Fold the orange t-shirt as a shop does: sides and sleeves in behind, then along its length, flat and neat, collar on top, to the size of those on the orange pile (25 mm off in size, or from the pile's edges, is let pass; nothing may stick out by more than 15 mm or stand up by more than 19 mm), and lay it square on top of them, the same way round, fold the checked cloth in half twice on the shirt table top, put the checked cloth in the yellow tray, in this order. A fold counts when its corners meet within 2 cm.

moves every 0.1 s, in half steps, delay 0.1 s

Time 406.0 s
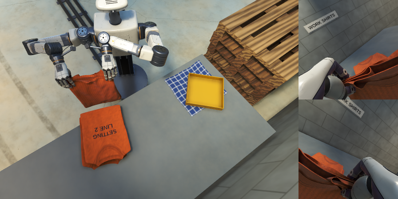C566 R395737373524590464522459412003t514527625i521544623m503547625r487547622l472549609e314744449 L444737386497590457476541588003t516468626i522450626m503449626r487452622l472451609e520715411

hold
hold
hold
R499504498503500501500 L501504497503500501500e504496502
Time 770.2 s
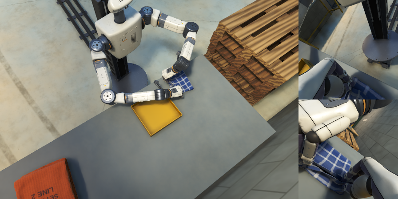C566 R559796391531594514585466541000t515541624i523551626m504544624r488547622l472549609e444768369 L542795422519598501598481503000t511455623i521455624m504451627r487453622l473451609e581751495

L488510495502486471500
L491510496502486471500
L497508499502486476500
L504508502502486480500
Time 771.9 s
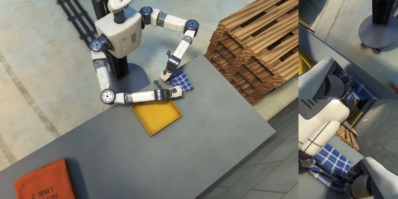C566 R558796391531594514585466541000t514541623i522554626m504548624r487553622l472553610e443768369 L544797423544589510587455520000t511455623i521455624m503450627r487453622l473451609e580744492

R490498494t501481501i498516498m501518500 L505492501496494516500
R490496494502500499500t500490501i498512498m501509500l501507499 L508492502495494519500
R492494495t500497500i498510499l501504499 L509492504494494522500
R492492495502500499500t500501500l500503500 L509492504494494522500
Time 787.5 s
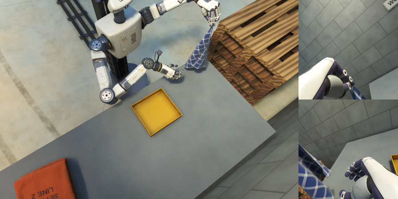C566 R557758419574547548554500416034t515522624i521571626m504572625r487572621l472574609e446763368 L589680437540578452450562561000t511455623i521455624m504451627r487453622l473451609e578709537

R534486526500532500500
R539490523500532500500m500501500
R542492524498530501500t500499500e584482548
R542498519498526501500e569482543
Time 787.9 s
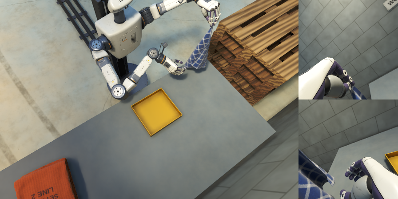C566 R564756423583547530534500406033t515522624i521571626m504571625r487572621l472574609e463762376 L588680437540578452450562561000t511455623i521455624m504451627r487453622l473451609e578709537

R536500514500520500500e551486535
R528504509500514500500
R521502504500510500500
R511502503
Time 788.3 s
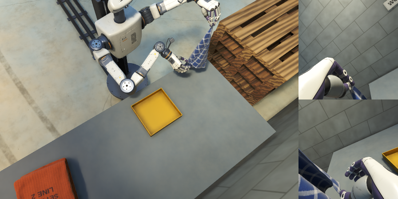C566 R571755426586548517519500402034t515522624i521572626m504572625r487572621l472574609e474759384 L589680437540578452450562561000t511455623i521455624m504451627r487453622l473451609e578709538

hold
hold
hold
hold
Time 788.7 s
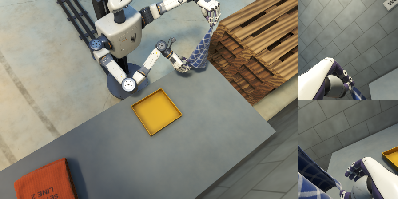C566 R573756426587548515517500401034t515522624i521572626m504572625r487572621l472574609e476759385 L589680437540578452450562561000t511455623i521455624m504451627r487453622l473451609e578709538

hold
hold
hold
hold
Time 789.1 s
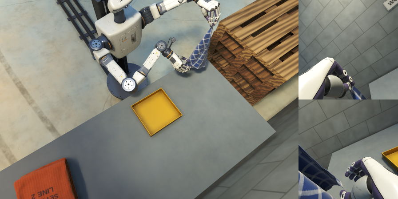C566 R573756426587548515517500401034t515522624i521572626m504572625r487572621l472574609e476759385 L589680437540578452450562561000t511455623i521455624m504451627r487453622l473451609e578709538

hold
hold
hold
hold
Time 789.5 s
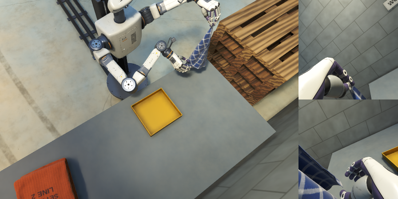C566 R573756426587548515517500401034t515522624i521572626m504572625r487572621l472574609e476759385 L589680437540578452450562561000t511455623i521455624m504451627r487453622l473451609e578709538

hold
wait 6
R503502501
R507504500
R513504502
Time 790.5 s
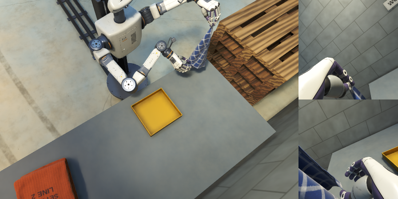C566 R573756426587548515517500401034t515522624i521572626m504572625r487572621l472574609e476759385 L588680437540578452450562561000t511455623i521455624m504451627r487453622l473451609e578709538

R515506503
R520508502
R523508503499502498500
R520506502
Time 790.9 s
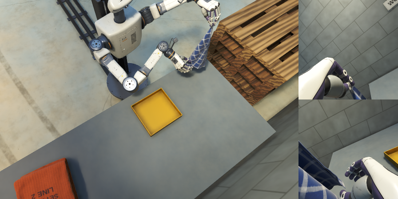C566 R577757427587548515517500401034t515522624i521572626m504572625r487572621l472574609e477760387 L588680437540578452450562561000t511455623i521455624m504451627r487453622l473451609e578709538

R517506501
R514504501
R510502501
hold
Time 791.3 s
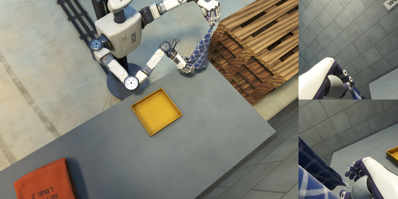C566 R580758427587547514516499401034t515522624i521572626m504572625r487572621l472574609e479760389 L589680437540578452450562561000t511455623i521455624m504451627r487453622l473451609e578709538

hold
R500500500
hold
hold
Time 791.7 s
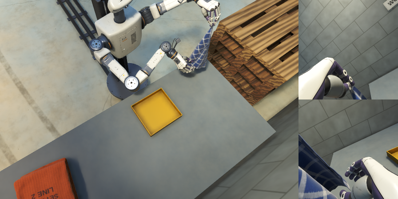C566 R581758427587547514516499401034t515522624i521572626m504572625r487572621l472574609e480760389 L588680437540578452450562561000t511455623i521455624m504451627r487453622l473451609e578709538

hold
hold
Rt500502500i500497499m500498500r500498500l500498500
Rt500504500i500494499m500496500r500496500l500496500
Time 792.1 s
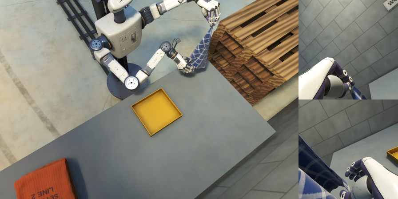C566 R581758427587547514516499401034t515522624i521572626m504572625r487572621l472574609e480760389 L589680437540578452450562561000t511455623i521455624m504451627r487453622l473451609e578709538

Ri500495500m500496500l500495500
Rt500504500m500496500r500496500l500495500
Rt500503500i500497500m500496500r500496500l500495500
Rt500503500i500495500m500496500r500496500l500495500
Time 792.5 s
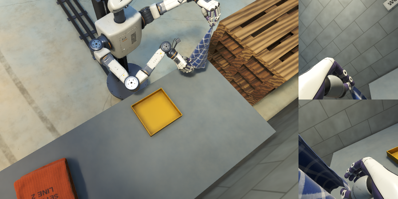C566 R581758427587547514516499401025t515526624i521566625m504567625r487567621l472569609e480760389 L589680437540578452450562561000t511455623i521455624m504451627r487453622l473451609e578709538

Rt500503500m500496500r500496500l500494500
Rt500503500i500496500m500496500r500496500l500494500
Rt500504500i500495500m500496500r500496500l500494500
Ri500495500m500496500r500496500l500494500
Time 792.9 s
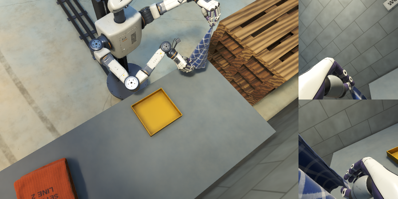C566 R581758427587547514516499401016t515530624i521561625m504562625r487562621l472562610e480760389 L589680437540578452450562561000t511455623i521455624m504451627r487453622l473451609e578709538

Rt500498500i500495500m500496500r500496500l500494500
Ri500495500m500496500r500496500l500494500
Ri500495500m500496500r500496500l500494500
Ri500495500m500495500r500496500l500494500
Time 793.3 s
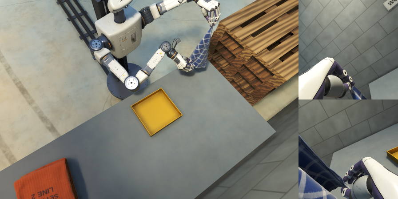C566 R581758427587547514516499401012t515529624i521555626m504557625r487558621l472555610e480760389 L589680437540578452450562561000t511455623i521455624m504451627r487453622l473451609e578709538

Ri500494499m500495500r500496500
Ri500494499m500495500r500496500
Rm500495500r500496500
Rm500495500r500495500
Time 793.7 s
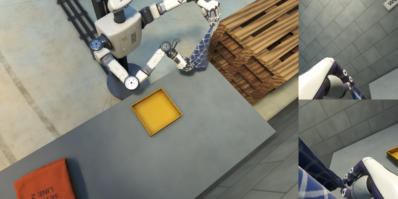C566 R581758427587547514516499401006t515528624i521549625m504551625r487553621l472550610e480760389 L589680437540578452450562561000t511455623i521455624m504451627r487453622l473451609e578709538

Rt500504500m500500499r500495500
Rt501512498i500496499m500499499
Rt502519495i499492497m500497498
Rt502520493i499490496m500495498
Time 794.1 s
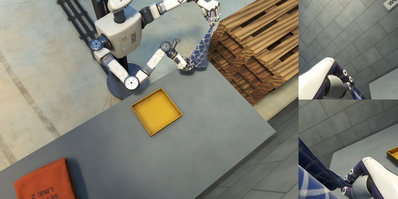C566 R581758427587547514516499401000t515533624i521547624m504549624r487548621l472550610e480760389 L589680437540578452450562561000t511455623i521455624m504451627r487453622l473451609e578709538

hold
Rt502517494i499489495m500496499
Rt502518494
Rm501496499
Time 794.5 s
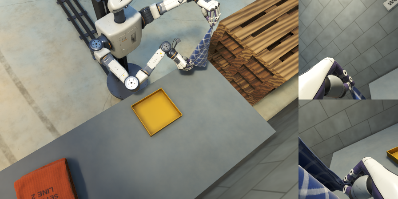C566 R581758427587547514516499401000t515536623i521546624m504546624r487547621l472550610e480760389 L589680437540578452450562561000t511455623i521455624m504451627r487453622l473451609e578709538

hold
hold
Rm500496498
hold
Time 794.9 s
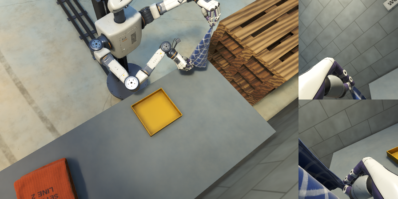C566 R581758427587547514516499401000t514536624i519547624m505546625r487547621l472550610e480760389 L589680437540578452450562561000t511455623i521455624m504451627r487453622l473451609e578709538

hold
hold
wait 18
R501498495500496500500 L500500500501502502500
R504494486501492502500 L498500501501504502500
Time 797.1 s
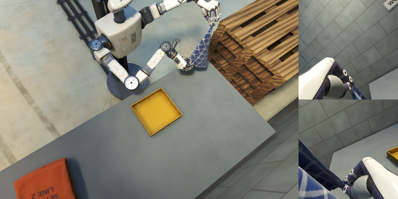C566 R581758427587547514516499401000t514536624i519547624m504546624r487547621l472550610e480760389 L589680437540578452450562561000t511455623i521455624m504451627r487453622l473451609e578709538

R506488475499488503500e480488477 L496500500501508502500
R509484469498482504500e474482471 L495500499501510502500
R513482460499478505500 L496500500501512502500
R516480453498474508500 L495500499503514501500
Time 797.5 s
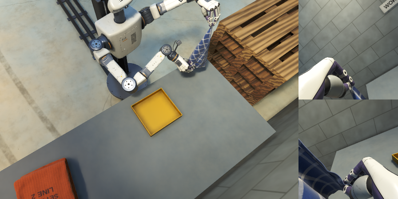C566 R582756422584549523526499404000t514536624i519547624m504546624r487547621l472550610e476758385 L588680437536579451453561564000t511455623i521455624m504451627r487453622l473451609e578710538

R516476449498474508500 L493502500503518501500
R514476450495472508500 L491502501503518501500
R513474451494474506500 L489500502501518502500
R512472453492474507500e477466481 L487500501501518502500
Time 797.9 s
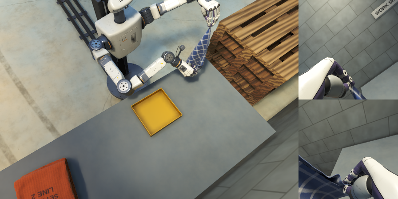C566 R585752413576554536544499410000t514536624i519547624m504546625r487547621l472550610e470755380 L586681437530580448461560570000t511455623i521455624m504451627r487453622l473451609e579712539

R510470454492474507500e485462486 L485502502503520501500
R510468454490474506500e487466489 L482504501504522502500
R509468455487476505500e493468492 L481504500504522502500
R510468457486476504500 L479504501503522501500
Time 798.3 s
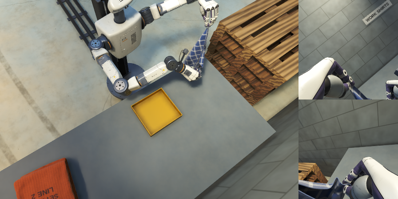C566 R587746404565560546560496420000t514536624i519547624m504546625r487547621l472550610e467748377 L582681437521582446470558576000t511455623i521455624m504451627r487453622l473451609e579714539

R506468459486476504500 L478506502503522501500
R504468460484476505500 L478506502503522501500
R504466463481478504500 L475506501504524502500
R501466467480480502500 L474508499504524502500
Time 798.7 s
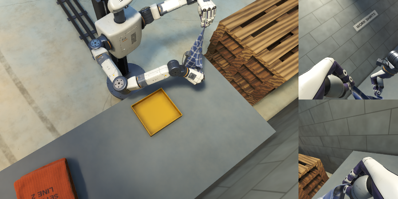C566 R588740396555567549572490432000t514536624i519547624m504546625r487547621l472550610e467742377 L577682437512583445483556581000t511455623i521455624m503450627r487453622l473451609e580715539

R501466469480480502500 L471510498503524501500
R501468469480480502500 L469512499504524500500
R501468469479480501500 L469514499504524500500
R500470472479480501500 L469514499504524500500
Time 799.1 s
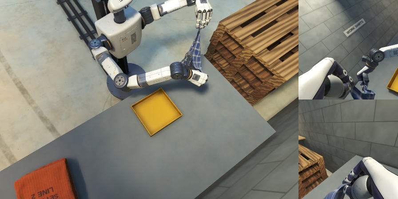C566 R588733389548575547582483445000t514536624i519547624m504546625r487547621l472550610e469737379 L571684437503584447497553584000t511455623i521455624m503450627r487453622l473451609e581717538

R496470474478482499500 L468518498503524501500
R495470475478482499500 L468518498503526501500e504510495
R495470475477482497500 L467520499504526500500
R495470475477482497500 L467518499504524500500
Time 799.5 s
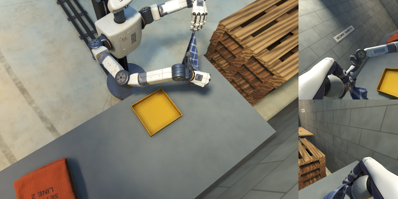C566 R587727383542581541588475460000t514536624i519546624m504546625r487547621l472550610e472733381 L564688437493586449512552585000t511455623i521455624m504450627r487453622l473451609e582719536

R492472479479484496500 L466522497504524500500
R492472482478484494500 L465526495504526500500
R489474481477484493500 L463528496504526500500
R488476484478484494500 L463528496504526500500
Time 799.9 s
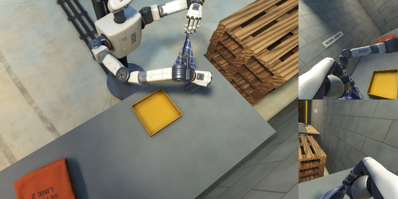C566 R586721379541585533591467475000t514536624i519546624m504546625r487547621l472550610e474729384 L556693436485587453527549583000t511455623i521455624m504450627r487453622l473451609e583721534

R488476484477484493500 L463530496503526498500
R487476487477486493500 L463532496503528498500
R487478487477486493500 L463534496503528498500
R486480488479486492500 L464532494504528500500e504512479
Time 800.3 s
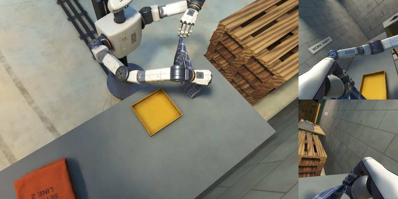C566 R583717376542588523591459491000t514536624i519546624m504546625r487547621l472550610e473726384 L549699436478589459543546578000t511455623i521455624m504450627r487453622l473451609e584725530

R487482489478486490500 L463534492504528500500
R485484490478488490500 L464536494503526498500
R486486492481488491500 L466534494503524498500
R490488494483490491500 L472528496502520499500
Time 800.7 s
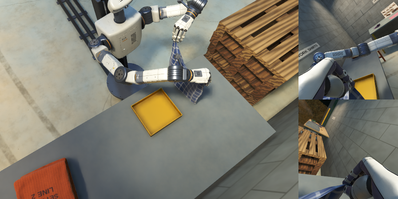C566 R580713373546588514588453506000t514536624i519546624m504546625r487547621l472550610e472726383 L541706435472590466557544569000t511455623i521455624m504450627r487453622l473451609e585728525

R492492495487494494500 L482520497502516499500
R494494497491496496500 L487516498502510499500
L492508498502506499500
hold
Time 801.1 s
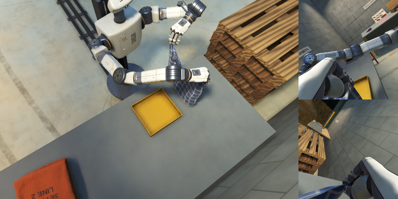C566 R579711372549587509586450514000t514536624i519546624m504546625r487547621l472550610e470726381 L537711434470591470564542564000t511455623i521455624m504450627r487453622l473451609e586730521

hold
hold
hold
hold
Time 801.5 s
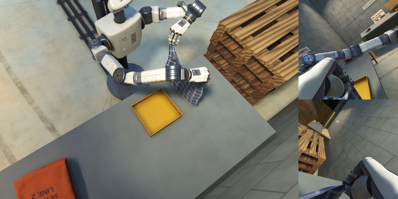C566 R579711372549587509586450514000t514536624i519546624m504546625r487547621l472550610e470726381 L537711434470591471565542564000t511455623i521455624m504450627r487453622l473451609e586730521

hold
hold
hold
hold
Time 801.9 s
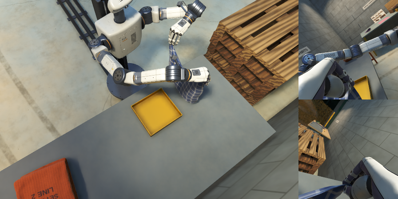C566 R579711372549587509586450514000t514535624i519546624m504546625r487547621l472550610e470726381 L537711434470591471565542564000t511455623i521455624m504450627r487453622l473451609e586730521

hold
hold
hold
hold
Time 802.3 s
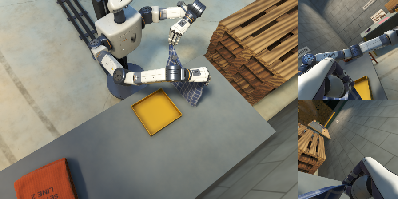C566 R579711372549587509586450514000t514535624i519546624m504546625r487547621l472550610e470726381 L537711434470591471565542564000t511455623i521455624m504450627r487453622l473451609e586730521

hold
hold
hold
hold
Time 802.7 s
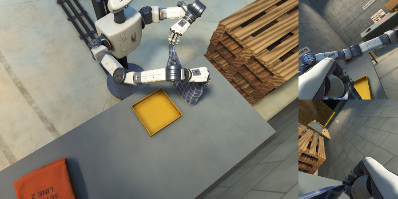C566 R579711372549587509586450514000t514535624i519546624m504546625r487547621l472550610e470726381 L537711434470591471565542564000t511455623i521455624m504450627r487453622l473451609e586730521

hold
hold
hold
hold
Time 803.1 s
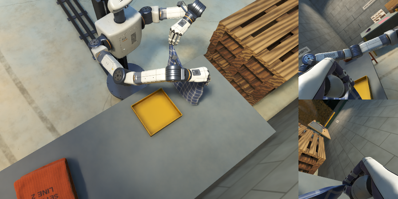C566 R579711372549587509586450514000t514535624i519546624m504546625r487547621l472550610e470726381 L537711434470591471565542564000t511455623i521455624m504450627r487453622l473451609e586730521

hold
hold
hold
hold
